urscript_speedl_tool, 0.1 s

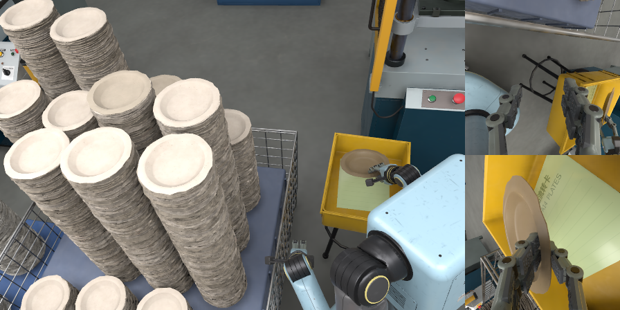R 397 1344 932, -23 74 63, 26 67 -69, 5. L 62 1301 587, 8 82 57, 11 -57 81, 55. Camera 1944, -10 78 62, 99 13 0

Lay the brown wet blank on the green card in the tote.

speedl(in_tool([-0.002, 0.079, 0.122, -0.13, -0.02, 0.01]), a=5) # right
rq_move(255) # right
speedl(in_tool([0.000, 0.000, 0.000, 0.00, 0.00, 0.00]), a=5) # left
rq_move(120) # left
